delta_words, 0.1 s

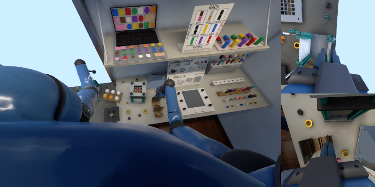R 149 805 366, -29 96 -4, -14 0 99, 5. L -534 764 531, -29 96 0, -1 0 100, 24. Base. Camera 935, 0 89 45, 100 0 0

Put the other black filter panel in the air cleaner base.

R right 6 up 24 near 1 cw 4 tipleft 1 close 5 L right 15 up 31 near 22 cw 9 B500500500
